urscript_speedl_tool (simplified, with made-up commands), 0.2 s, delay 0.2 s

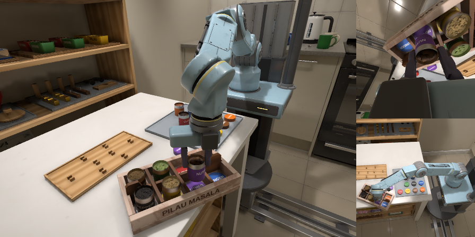R 51 300 369, 0 100 0, -100 0 -9, 40. Base. Camera 400, -2 46 89, 100 3 0

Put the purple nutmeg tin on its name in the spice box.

speedl(in_tool([0.000, -0.002, 0.080, 0.00, 0.00, 0.00]), a=5)
rq_move(147)
set_base([0.000, 0.000, 0.00])
